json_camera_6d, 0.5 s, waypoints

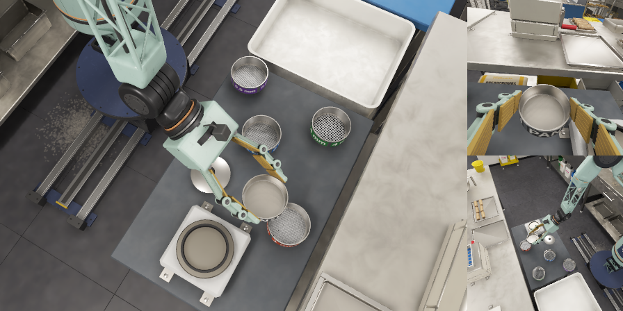R 65 86 876, 65 62 44, -56 78 -28, 99. Camera 983, 0 -35 -94
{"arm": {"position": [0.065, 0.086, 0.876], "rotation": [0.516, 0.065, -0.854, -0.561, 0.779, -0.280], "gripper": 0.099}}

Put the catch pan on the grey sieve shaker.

{"arm": {"position": [-0.034, 0.155, 0.840], "rotation": [0.462, 0.125, -0.878, -0.675, 0.691, -0.257], "gripper": 0.089}}
